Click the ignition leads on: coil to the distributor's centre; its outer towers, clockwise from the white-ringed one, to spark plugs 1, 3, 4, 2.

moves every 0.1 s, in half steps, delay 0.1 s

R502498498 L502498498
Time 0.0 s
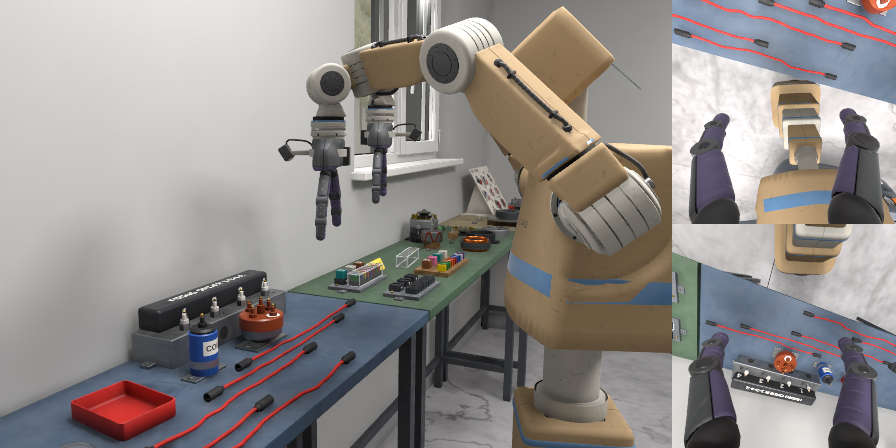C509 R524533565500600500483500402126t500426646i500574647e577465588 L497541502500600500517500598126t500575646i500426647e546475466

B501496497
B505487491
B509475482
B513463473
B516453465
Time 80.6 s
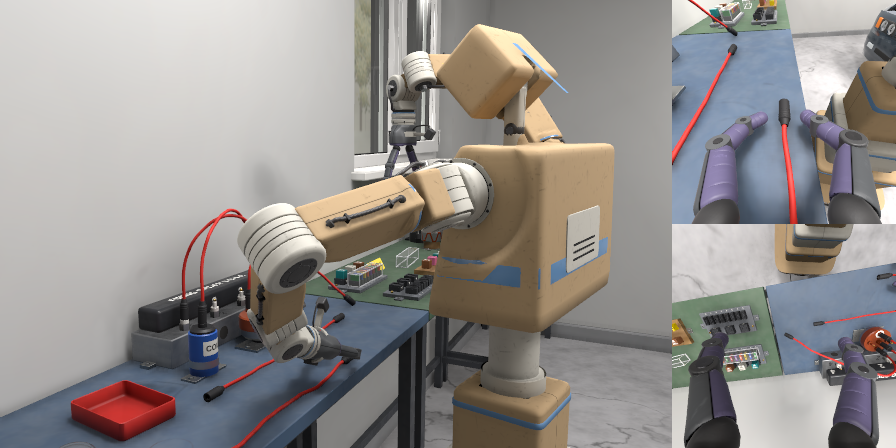C509 R543533624500600500437500422126t500426646i500574647e600465619 L503611535542542581589500454037t500527646i500473646e483538439

L514524520504500499500t500495500i500505500
L510516513t500495500i500505500
L507506507t500495500i500505500
L504500503t500495500i500505500
Lt500495500i500505500
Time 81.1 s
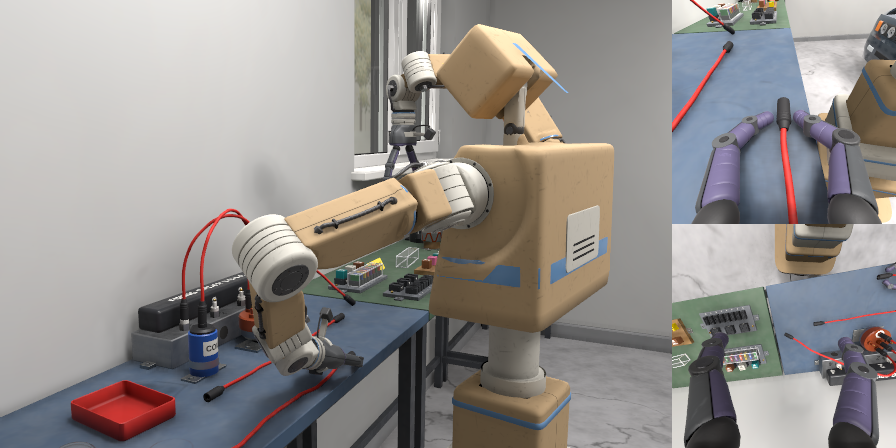C509 R543533624500600500437500422126t500426646i500574647e600465619 L505616539543539581589500454021t500518646i500481647e480543445

Lt500495500i500505500
Lt500495500i500505500
Lt500497499i500505498
Lt500489495i500517493
Lt500482491i500527486
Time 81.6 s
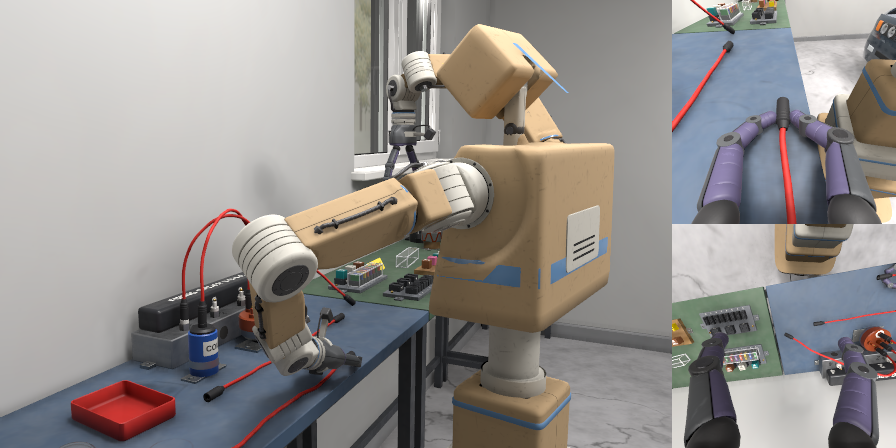C509 R543533624500600500437500422126t500426646i500574647e600465619 L505616539543539581589500454013t500514646i500485647e480543445

Lt500480489i500530483
Lt500479490i500530484
Lt500480490
hold
L502496500500502502500t500476487i500536479
L500490502503510508500t500463474i500550458
L497484506504518517500t500459468i500555448
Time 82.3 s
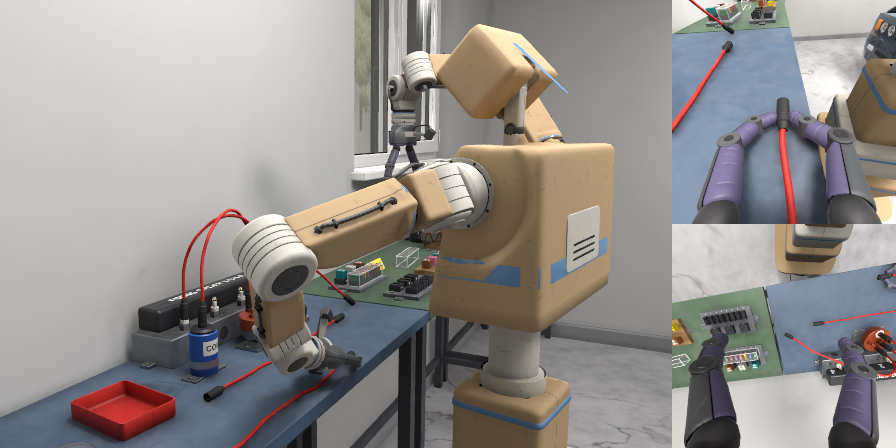C509 R543533624500600500437500422126t500426646i500574647e600465619 L505616539543540581588501452010t500512645i500486646e480543445

L497484506505524523500t500459467i500555447
L497484506507528525500t500460468
L495486505507530527500t500461469
L493486505505530527500
L493484505505530527500
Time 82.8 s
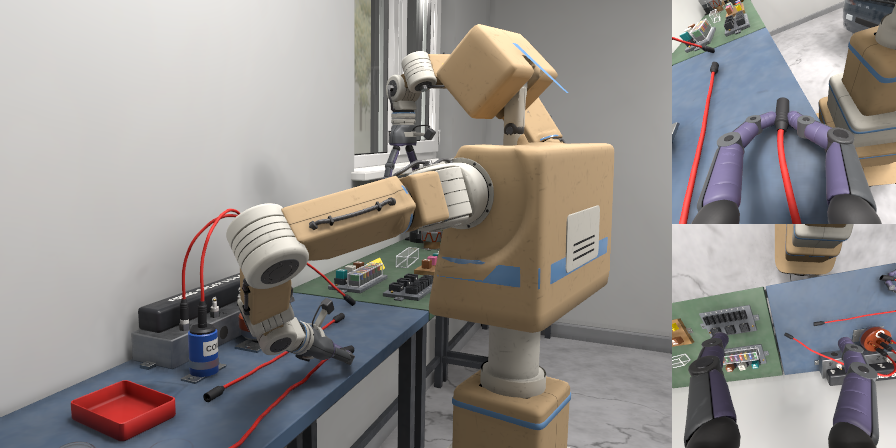C509 R543533624500600500437500422126t500426646i500574647e600465619 L503612540553546572571523433009t500511644i500485646e478539448

L491484505505530527500
L491484505505528527500
L491484505505528527500e484474530
L491482505505530527500
L491482505505530527500
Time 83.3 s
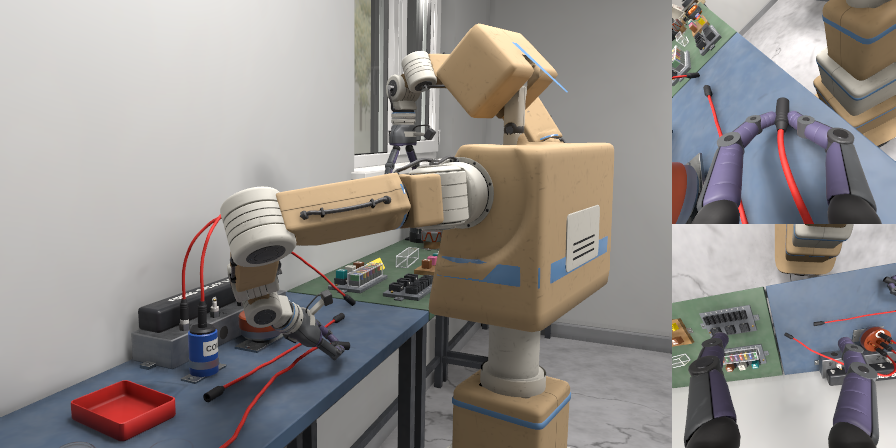C509 R543533624500600500437500422126t500426646i500574647e600465619 L500609541558557559542541419009t500511644i500485646e474534454

L492482503505528527500
L490482503505528527500
L488480502505530527500
L488480502505528527500
L488480502505528527500
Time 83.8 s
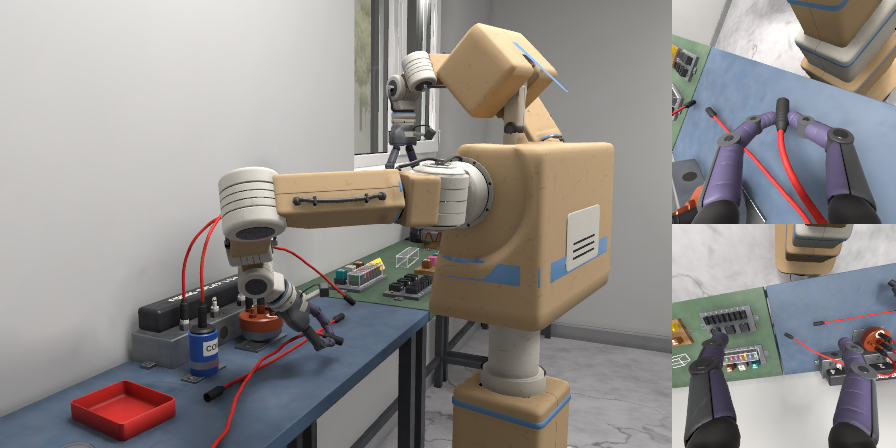C509 R543533624500600500437500422126t500426646i500574647e600465619 L496605542556569546506552415009t500511644i500485646e471527461

L488478502507528527500t500461471i500556446
L486478502506528529500
L484476500504528529500e499464524
L484476500505528527500e499462522
L484476500505528527500
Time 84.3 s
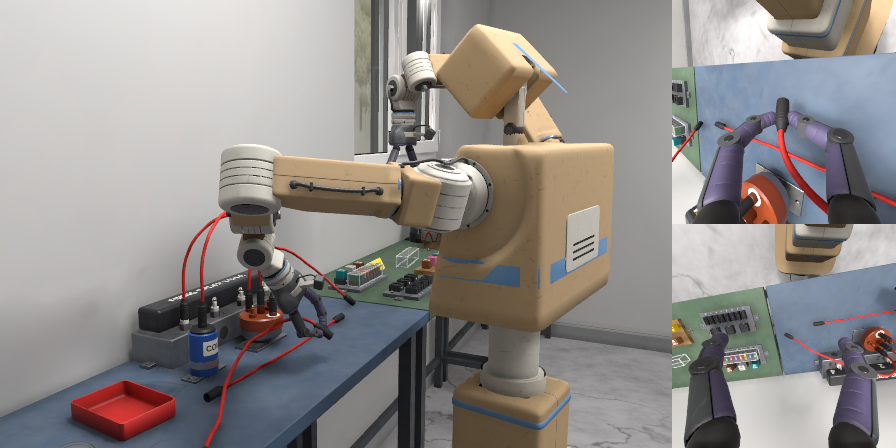C509 R543533624500600500437500422126t500426646i500574647e600465619 L491600542547581536470553421009t500511644i500485646e470518466

L484476502506528529500
L482474500506528529500e502482512
L480472499507528527500e503486510
L478472499506528529500
L476472499506528529500
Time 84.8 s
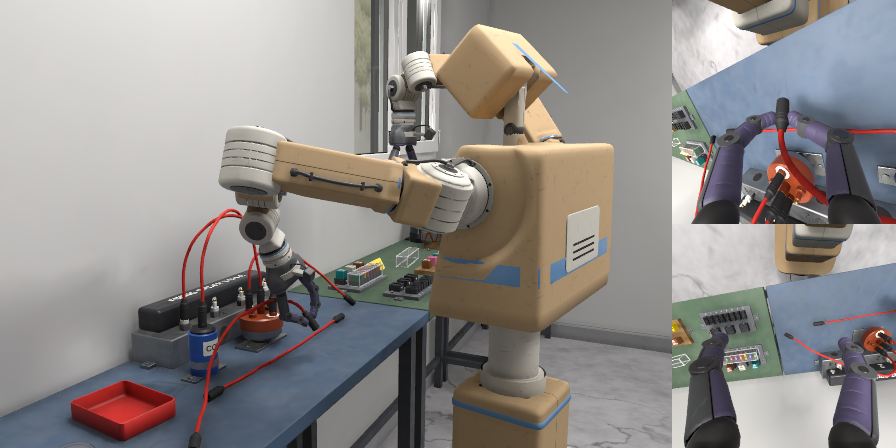C509 R543533624500600500437500422126t500426646i500574647e600465619 L485594541534589531437545437009t500511644i500485646e471512468

L476472499506528529500
L474470501507526527500
L474470501507526527500
L470468500508528529500
L469468502508528527500
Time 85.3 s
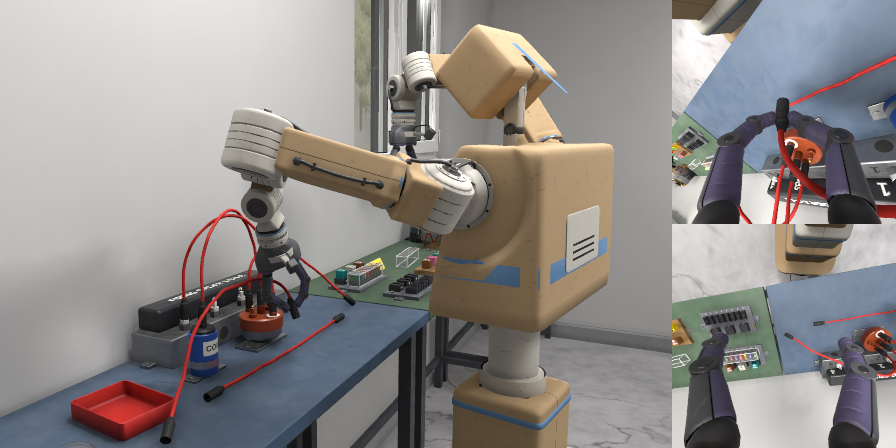C509 R543533624500600500437500422126t500426646i500574647e600465619 L476587541517594530414529459009t500511644i500485646e473505468

L467468506508528527500
L464468511508528527500
L463470519508528527500
L462474527507526525500t500460469i500555447
L464482546506522519500e497486538
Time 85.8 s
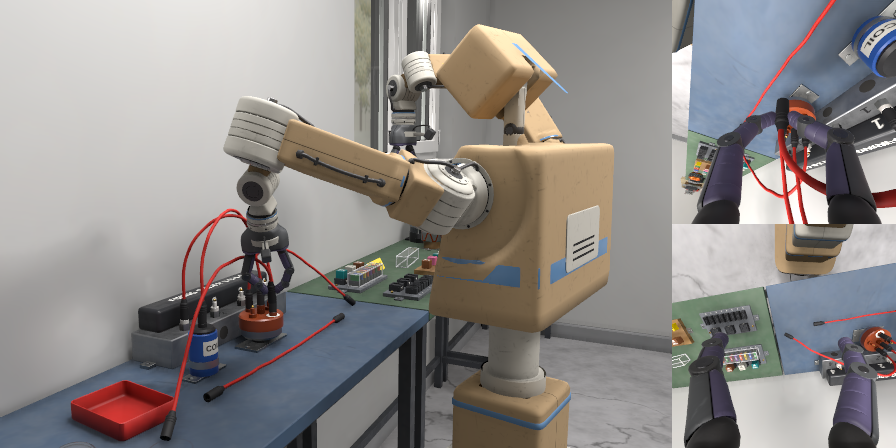C509 R543533624500600500437500422126t500426646i500574647e600465619 L465579545502593536401508486009t500511644i500485646e474502466

L468492562505514511500e494488560
L471504569501506506500e493496572
L473512565e493506570
L479518552e494512558
L485522536e494516544
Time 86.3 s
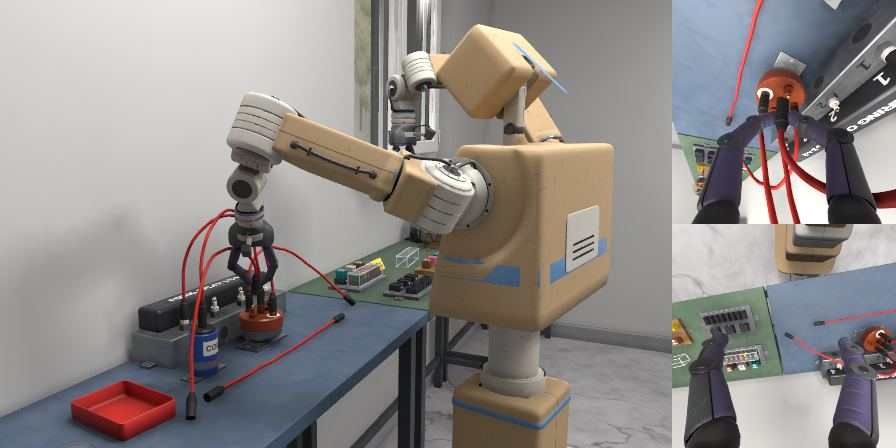C509 R542533624500600500437500422126t500426646i500574647e600465619 L456580561499593538400501495009t500511644i500485646e473500482

L496516518e497512526
L501504506502500500500
hold
hold
hold
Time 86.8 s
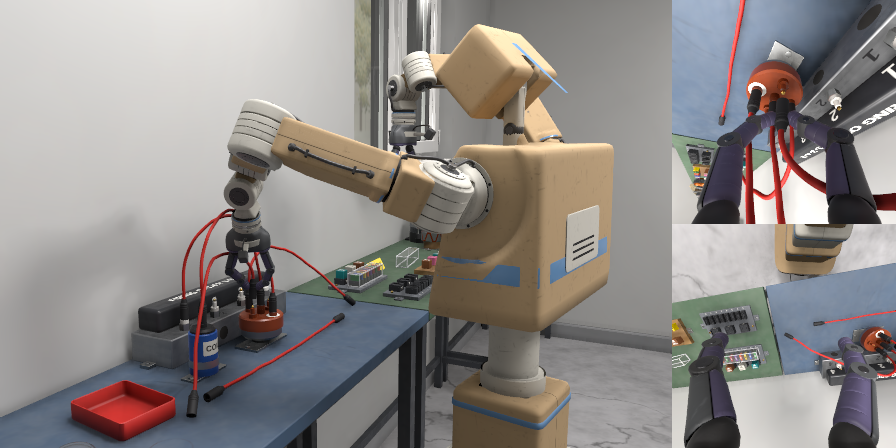C509 R543533624500600500437500422126t500426646i500574647e600465619 L454583565499592538400501495009t500511644i500485646e472502487

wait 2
L501506496503500496500
L499514496505500493500
L501516496
L502516498
L504512501
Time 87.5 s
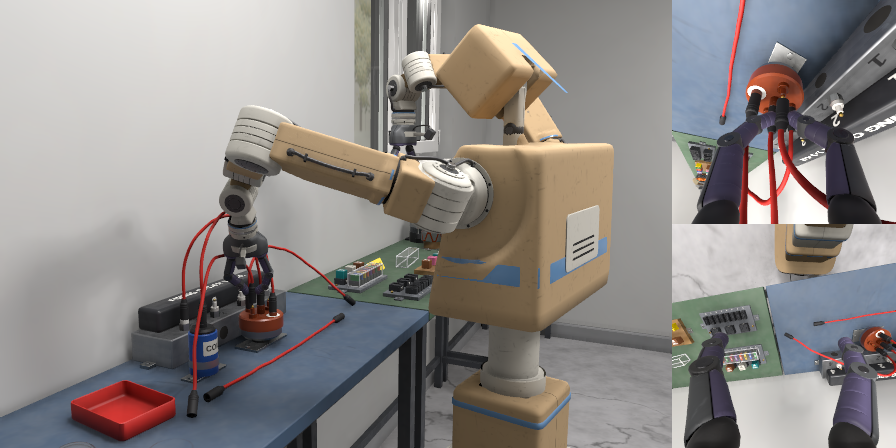C509 R542533624500600500437500422126t500426646i500574647e600465619 L454586564502591540400504495009t500511644i500485646e471505486

L504512501
L504514501
L502516498
L502518498
L502522498
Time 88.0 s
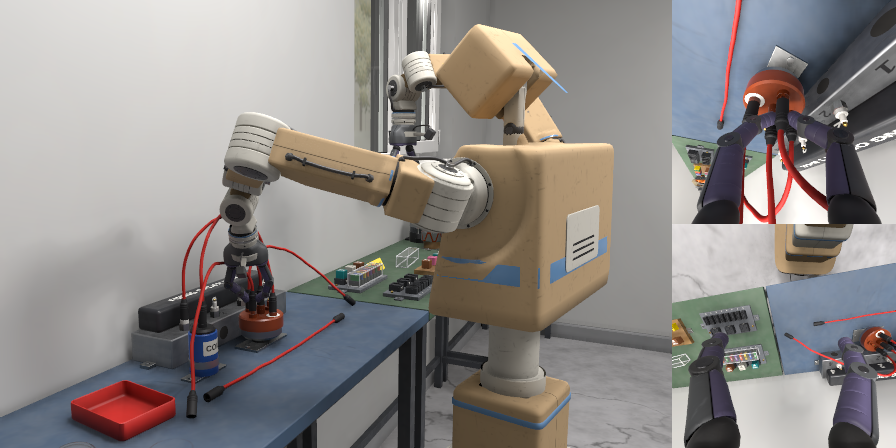C509 R543533624500600500437500422126t500426646i500574647e600465619 L454590564502591541400504495009t500511644i500485646e471507486

L502528498
L503530496
L504526497
L504524497
L504512497
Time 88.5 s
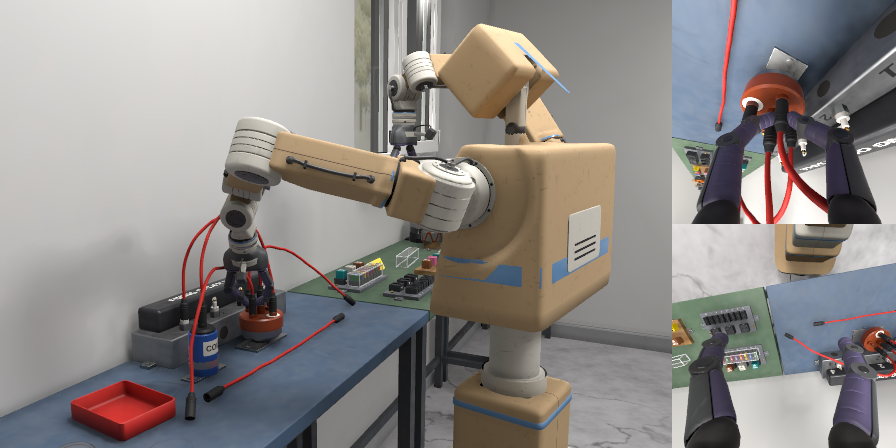C509 R543533624500600500437500422126t500426646i500574647e600465619 L453592565501591542400504495008t500510643i500485645e470509486

L504500497
L504498497
hold
hold
hold
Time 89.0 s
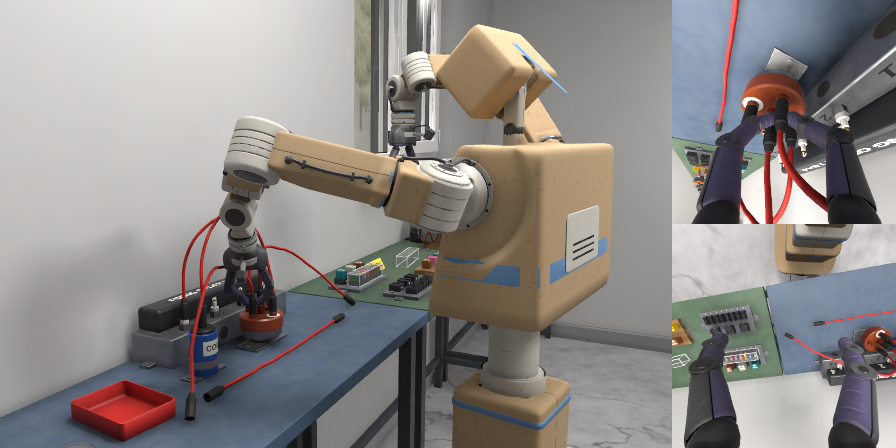C509 R542533624500600500437500422126t500426646i500574647e600465619 L453592565502591541400504495009t500510643i500485645e470508486

Lt500462471i500556450
Lt500472482i500546467
Lt500496497i500517492
Lt500515502i500492501
Lt500517503i500487502
L500498498t500517503i500485502
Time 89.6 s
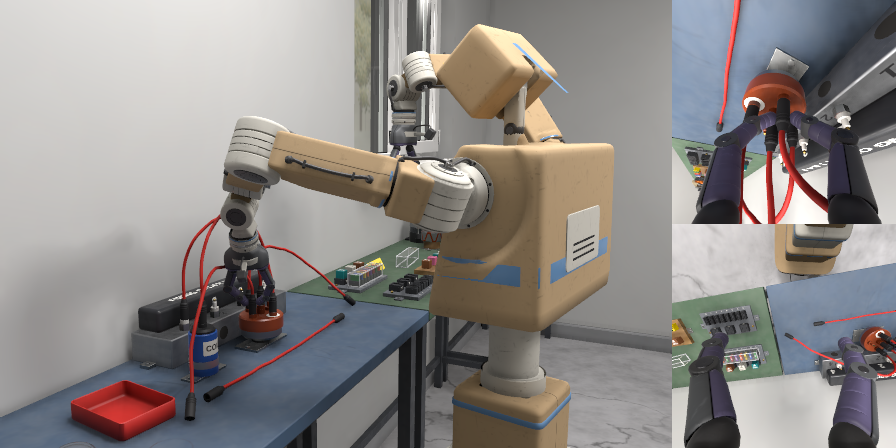C509 R543533624500600500437500422126t500426646i500574647e600465619 L454592564502591540400504495018t500518644i500483645e470508486

Lt500507501i500491501
Lt500502500i500498500
hold
Lt500499500
L504492499
L507480491
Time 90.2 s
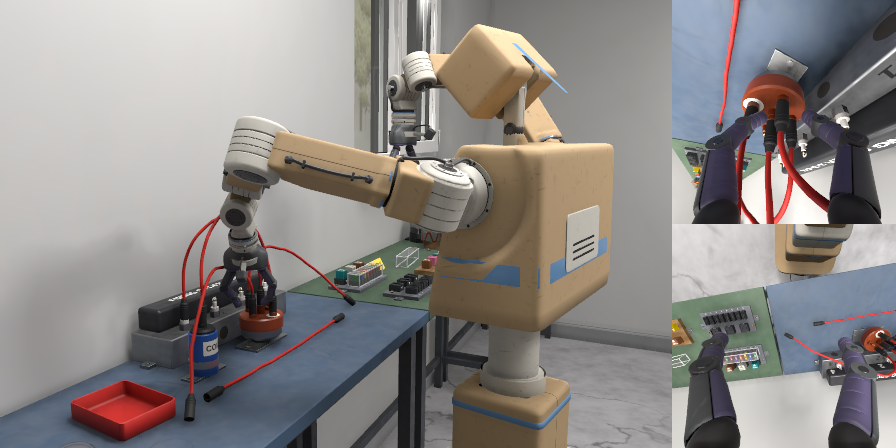C509 R543533624500600500437500422126t500426646i500574647e600465619 L454592564502591540400504495040t500529646i500472647e470508486

L513468480
L519464464t500499500
L524466453e508478455
L529474445
L532488442498500498500
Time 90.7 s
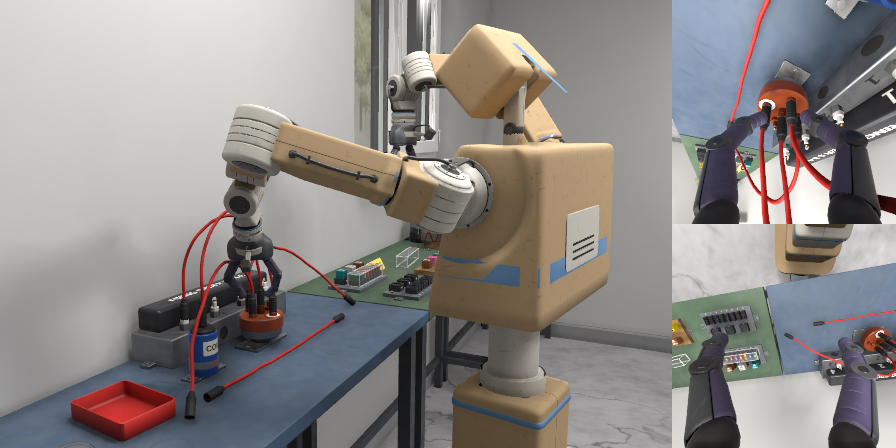C509 R543533624500600500437500422126t500426646i500574647e600465619 L458584555501591541400504495038t500527646i500473647e472504477

L542502441494494499500
L553514449488488500500
L561528452482484502500
L557536453475480503500
L537536448471478502500
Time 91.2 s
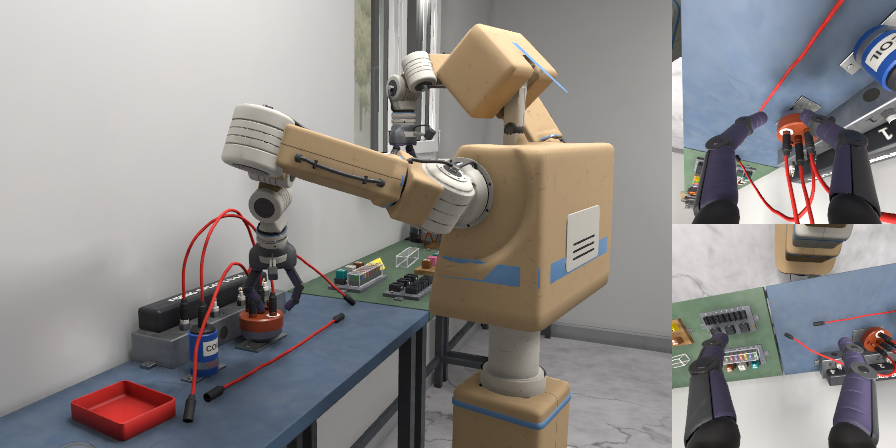C509 R543533624500600500437500422126t500426646i500574647e600465619 L470589540497595531401502485038t500527646i500473647e473504467

L512532443471480502500e494504527
L490526436471480504500
L475518430471480504500
L462514422469482504500
L452510421469482502500
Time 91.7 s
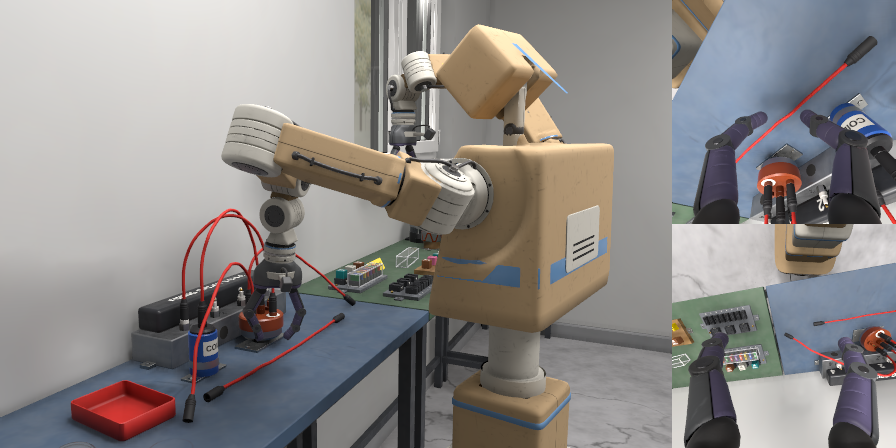C509 R542533624500600500437500422126t500426646i500574647e600465619 L469597522490599503406492466038t500527646i500473647e472504471

L445506424471482502500e500494514
L441504424471484504500e500492518
L439502425471486504500e497500520
L437504425471486502500e495508524
L440506432473486503500e492514529
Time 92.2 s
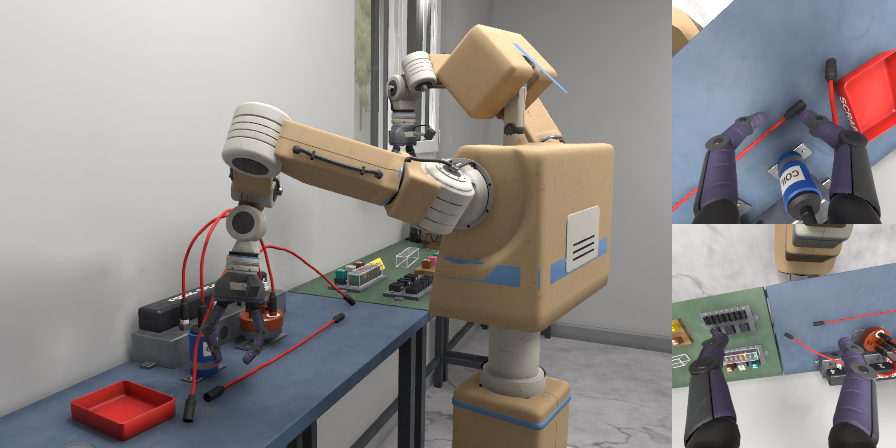C509 R543533624500600500437500422126t500426646i500574647e600465619 L452599500490596475413480456038t500527646i500473647e472504473

L445508440475486503500e491516537
L460512452477488503500e492518543
L474516468482490502500
L488510484490496503500
hold
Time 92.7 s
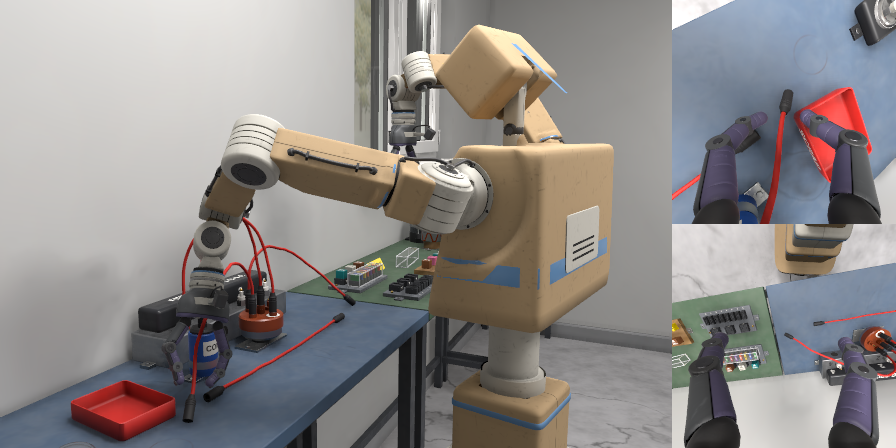C509 R542533624500600500437500422126t500426646i500574647e600465619 L440603486494589456418470451038t500527646i500473647e470508482

hold
L504496501500500500500
hold
hold
hold
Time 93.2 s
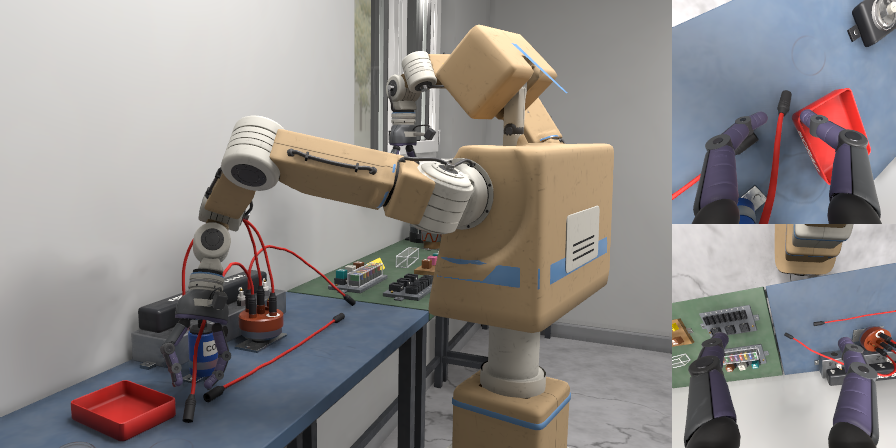C509 R543533624500600500437500422126t500426646i500574647e600465619 L440603486493589455418469451038t500527646i500473647e470509483

hold
L502516488498510500500t500494500i500505500
L501536480496520499500
L503536480498516502500t500494500i500505500
L502524488t500494500i500505500
L503510494500500500500t500495500i500505500
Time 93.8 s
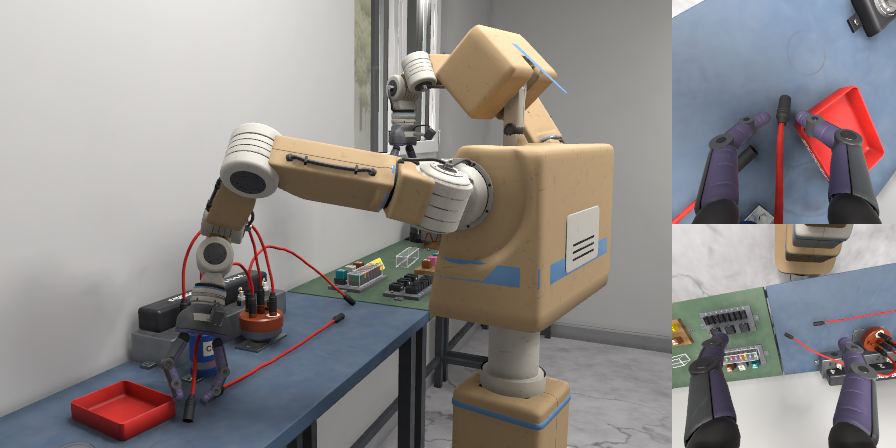C509 R542533624500600500437500422126t500426646i500574647e600465619 L440610482489588454414469460028t500521646i500477647e469512481

Lt500494500i500505500
Lt500494500i500505500
Lt500494500i500505500
Lt500499500i500501500
Lt500492496i500513495
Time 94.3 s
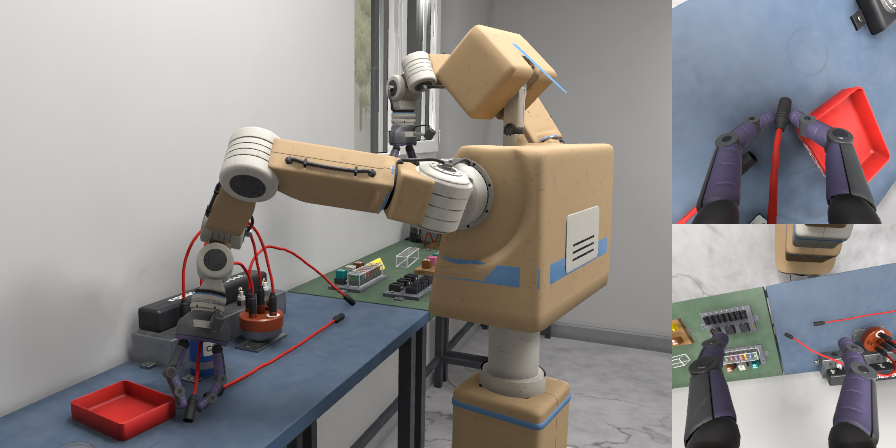C509 R543533624500600500437500422126t500426646i500574647e600465619 L440611482489588454414469460014t500514647i500483647e469513481

Lt500484492i500524489
Lt500479488i500531483
Lt500480489i500530484
Lt500479489i500530484
Lt500480490
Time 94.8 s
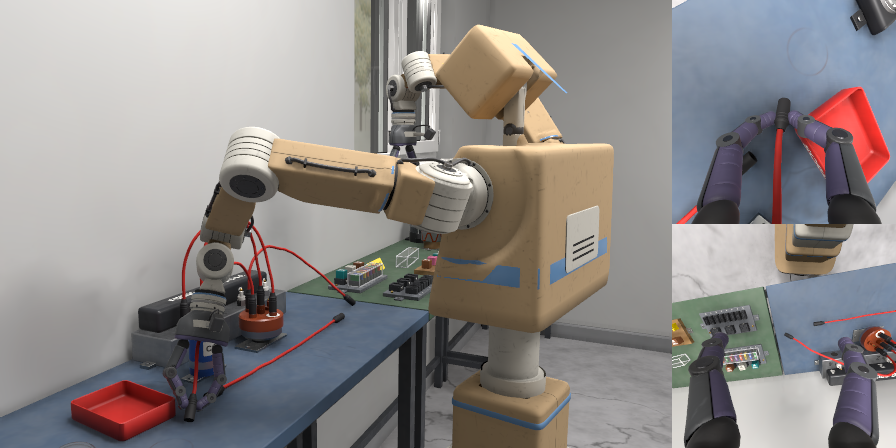C509 R543533624500600500437500422126t500426646i500574647e600465619 L440611482489588454414469460010t500512645i500485646e469513481

hold
L506494503t500475487i500536479
L517488512506500497500t500463474i500551459
L529480524515498494500t500459467i500555448
L545476540521496493500t500459467i500555447
L555474554528496490500
L564468567530496490500t500460468e508480467
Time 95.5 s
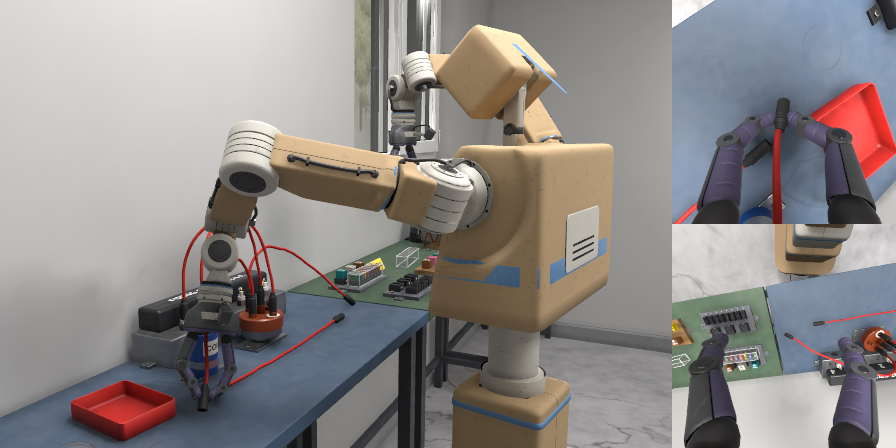C509 R543533624500600500437500422126t500426646i500574647e600465619 L445608487493593463414476456009t500510644i500485646e470510476

L565466575531494492500e509480477
L564464581529492494500
L560464581527492495500
L555462584526492499500
L551460585524490501500
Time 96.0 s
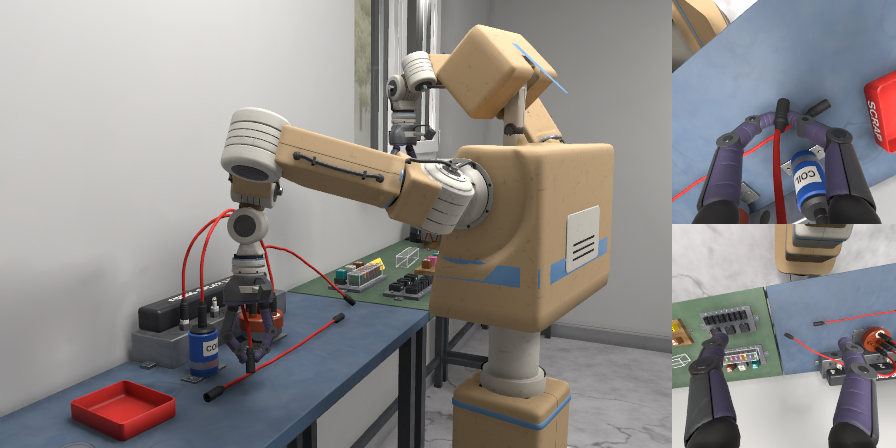C509 R543533624500600500437500422126t500426646i500574647e600465619 L462600508500599490415494447009t500510644i500485646e472506469

L549458589524490501500e503480525
L546458591522488503500e503476535
L541456588520488505500e504478543
L538454592520486505500e506476547
L534452591518484504500
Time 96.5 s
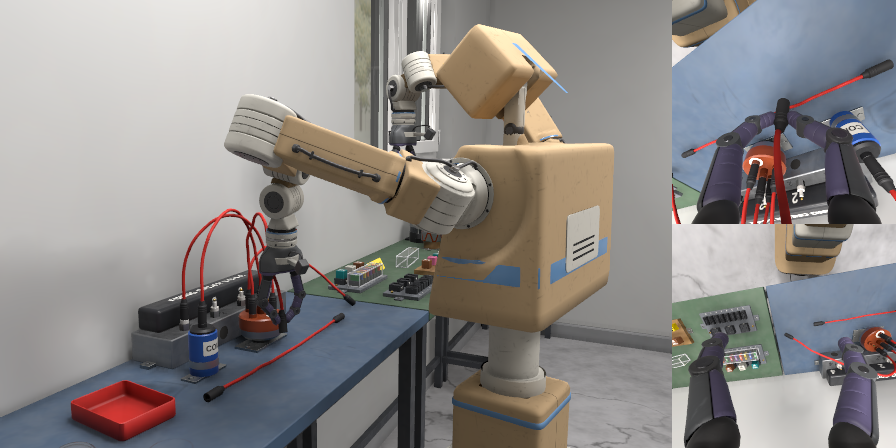C509 R543533624500600500437500422126t500426646i500574647e600465619 L474589533496599510421503439009t500510644i500485646e473500476

L530452593515482506500
L524452592513482508500
L522450592513480508500
L518448591511478508500
L514446593511476510500e540468580
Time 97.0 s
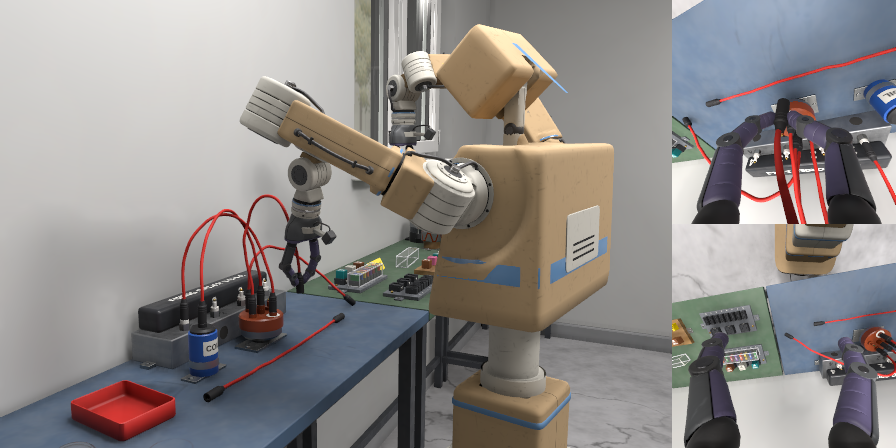C509 R543533624500600500437500422126t500426646i500574647e600465619 L481577559487597522432507427009t500510644i500485646e478492494

L510448590509474509500e548470579
L504446591509470507500
L496446588507468507500
L491450582505466507500e570486580
L483456570505464505500e573488574
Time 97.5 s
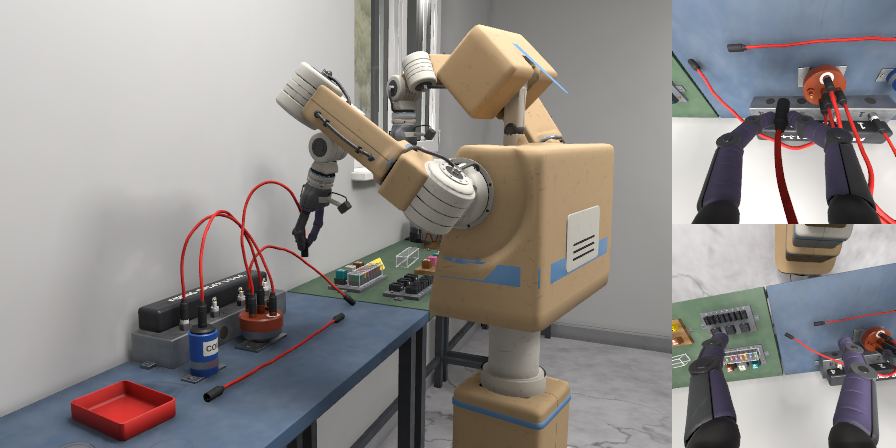C509 R543533624500600500437500422126t500426646i500574647e600465619 L482562585474594523454509412009t500510644i500485646e492485516

L471462555505466505500e560504564
L454478528504476503500e531516542
L439496504502490502500e500520516
L430504495e487522506
L432510493e481528508
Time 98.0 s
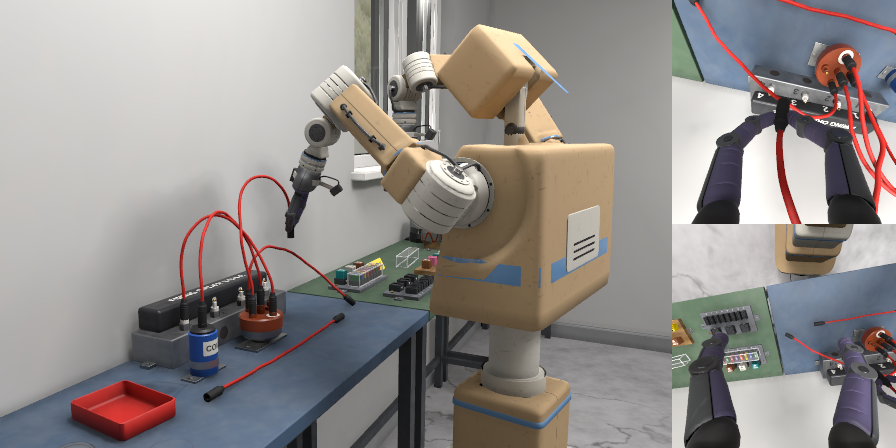C509 R543533625500600500437500422126t500426646i500574647e600465619 L471556597466592518477510403009t500510644i500485646e504486530

L440526496502500500500
L448542495
L460554495
L472562496
L482562498
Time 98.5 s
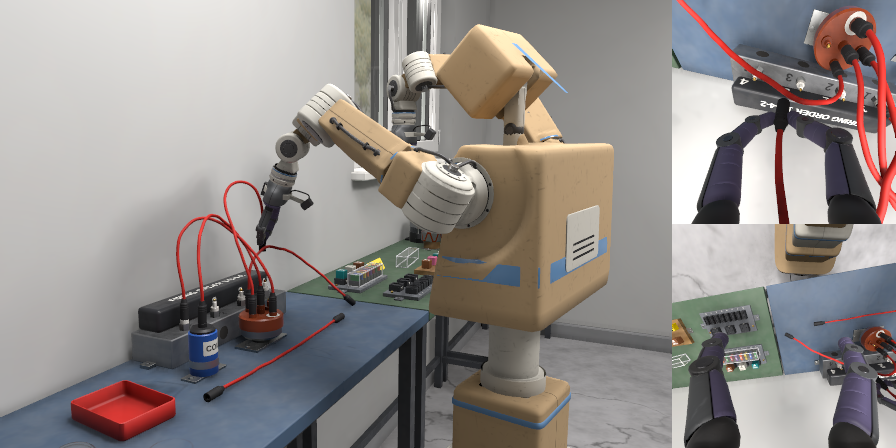C509 R543533625500600500437500422126t500426646i500574647e600465619 L456565596467592518477511403009t500510644i500485646e497494531

L486564496
L490556497t500461469i500556446
L495542495t500460468i500555448
L499522496
L501506496
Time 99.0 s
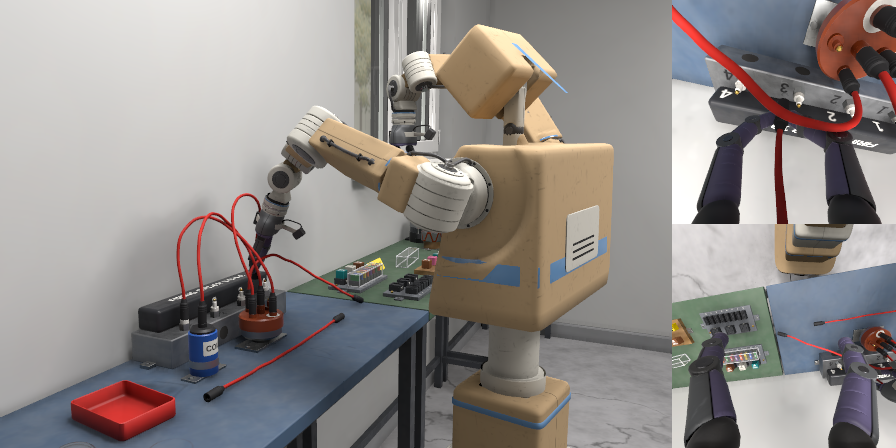C509 R543533624500600500437500422126t500426646i500574647e600465619 L452581596466592518477511403009t500510644i500485646e493504532

hold
hold
L502496498
hold
hold
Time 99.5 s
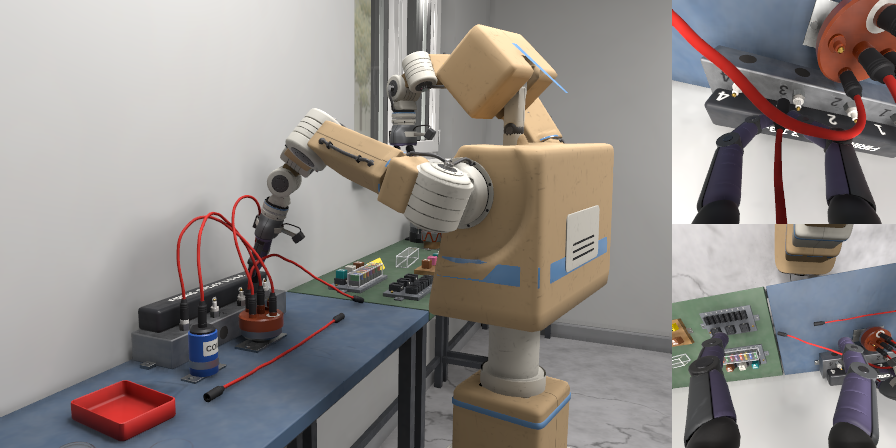C509 R543533624500600500437500422126t500426646i500574647e600465619 L451582596466592519477511403009t500510644i500485646e492504532

hold
hold
hold
L501498494
hold
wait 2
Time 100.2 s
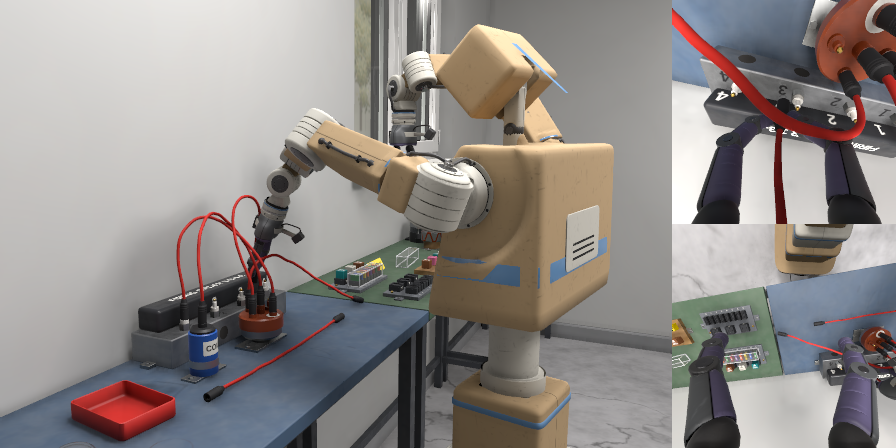C509 R543533624500600500437500422126t500426646i500574647e600465619 L451582596466592519477511403009t500510644i500485646e492504532

hold
hold
L485498490
L468498484498500498500
L466500481e494522503
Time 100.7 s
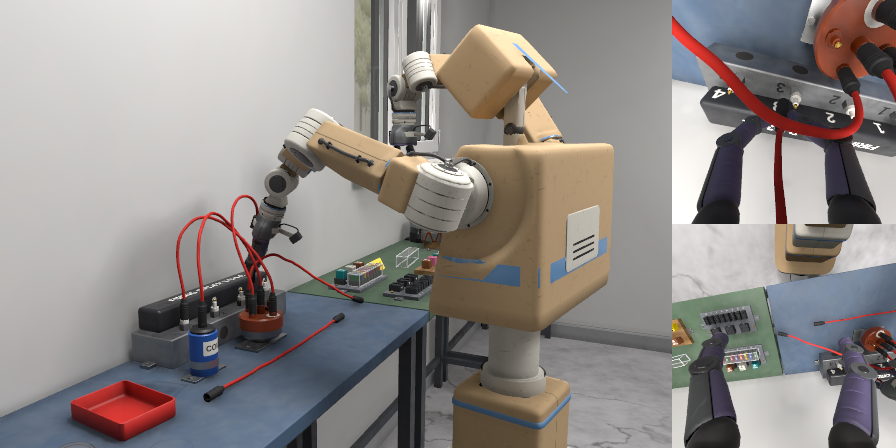C509 R543533624500600500437500422126t500426646i500574647e600465619 L449582595466592518477511403009t500510644i500485646e492504532

L474502484498500498500e494524501
L487506488
L499510494
L503510496
L503510496
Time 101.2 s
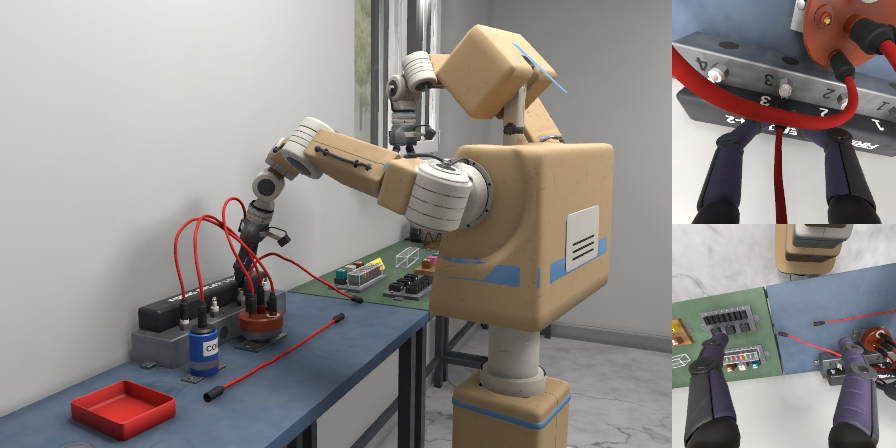C509 R543533624500600500437500422126t500426646i500574647e600465619 L444585593468593517477510403009t500510644i500485646e490508532

L503510496
L503512496
L503514496
L503516496
L504522497
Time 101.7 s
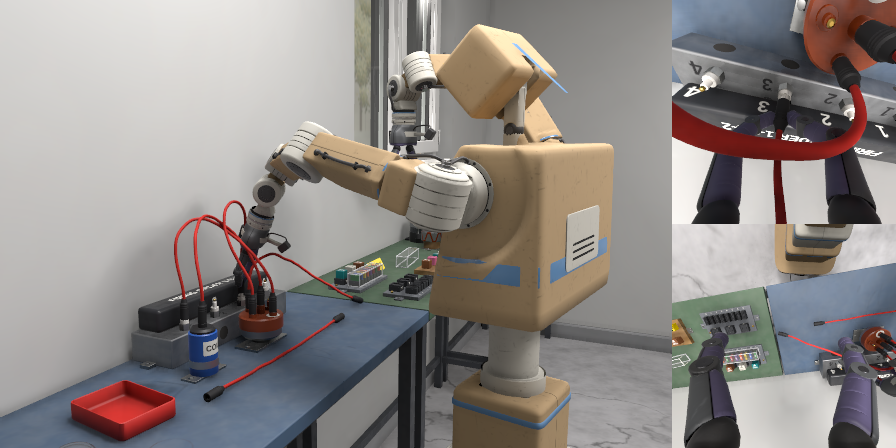C509 R543533624500600500437500422126t500426646i500574647e600465619 L444588593467593517478510403009t500510644i500484645e490510532

L503528496
L503530496
L504536497
L504534497
L504522501t500464472
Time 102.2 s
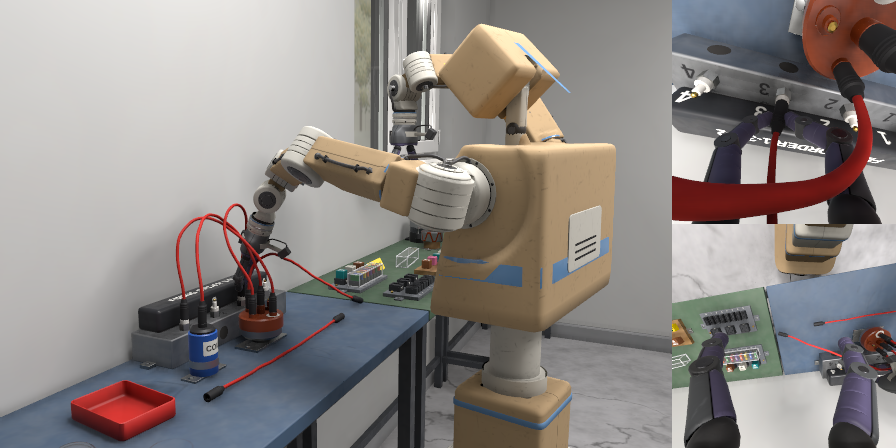C509 R543533624500600500437500422126t500426646i500574647e600465619 L443591592466592518478511403008t500507642i500482645e489513532

L506512501
L506500501
L506498501
hold
hold
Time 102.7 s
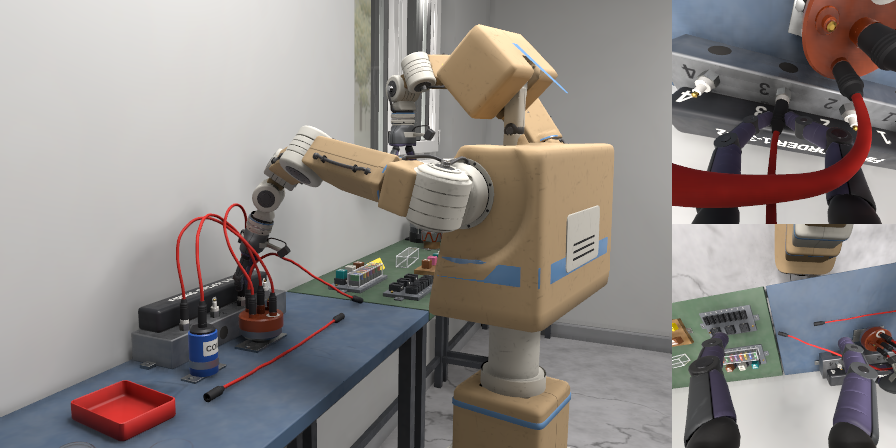C509 R542534624500600500437500422126t500426646i500574647e600465619 L443591592467593517478510403008t500507642i500482646e489512532

hold
L504496499500500500500
hold
hold
hold
L503496496
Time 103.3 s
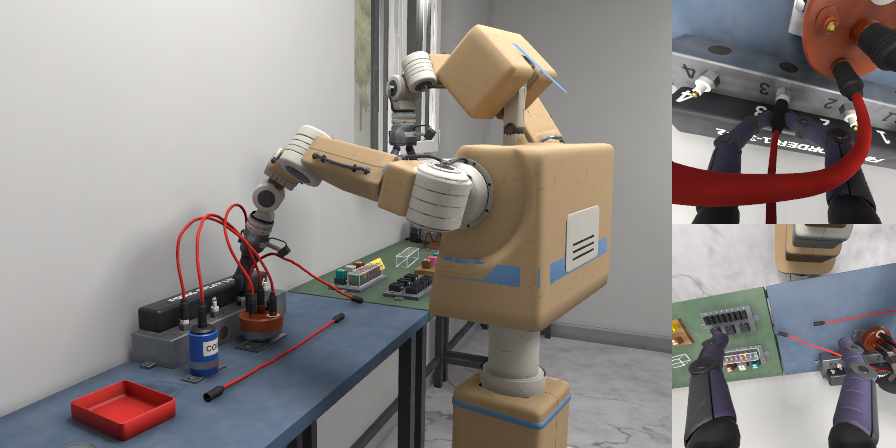C509 R543533624500600500437500422126t500426646i500574647e600465619 L443590592467593517478510403008t500507642i500482646e489512532

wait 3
Lt500465473i500557451
L504498499t500481490i500534483
Lt500501500i500501500
L504500499500502500500t500502500i500498500
Lt500503500i500496500
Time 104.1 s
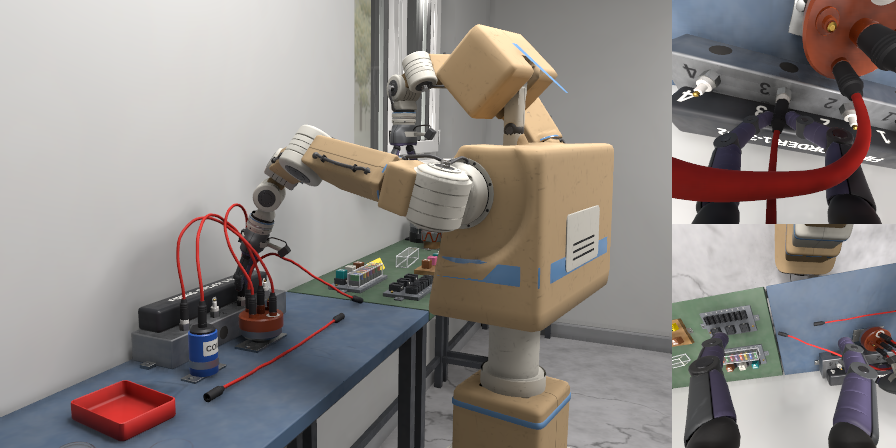C509 R543533624500600500437500422126t500426646i500574647e601465619 L444590592467593517478510403012t500510643i500481647e489512532

Lt500512501i500491500
Lt500517502i500491500
Li500495500
Lt500507502i500499500
L503496496
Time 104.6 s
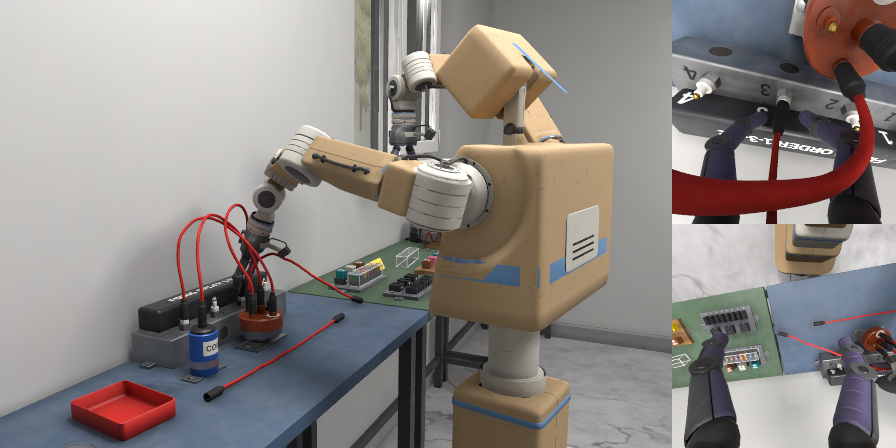C509 R543533624500600500437500422126t500426646i500574647e600465619 L444591593467593517477510403038t500527645i500472646e489512532

Lt500500501
L504482499
L508462499
L514446498
L518438498
L522436499
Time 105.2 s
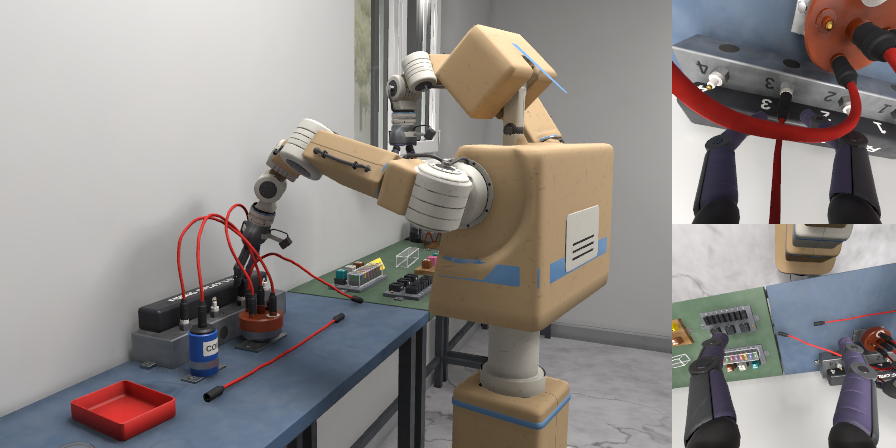C509 R543533624500600500437500422126t500426646i500574647e601465619 L445584593467593518477510403038t500527646i500473646e490508531

L528434500
L536442501
L548452504
L558464506
L564478506
